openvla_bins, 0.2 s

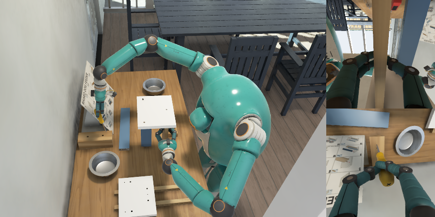R -335 18 1475, -14 81 57, 17 58 -79, 2, tips 0 -7 140, 12 -3 139, -12 27 149. L 12 105 1426, -8 -67 74, -99 0 -10, 11, tips 0 14 145, 12 -14 146, -12 -14 146. Base. Camera 1283, 4 -73 -68

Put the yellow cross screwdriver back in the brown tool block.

129 130 131 123 119 137 1 128 128 128 128 128 128 128 128 128 128 128 128 128 128 128 1 128 128 128 128 128 128 128 128 128 128 128 128
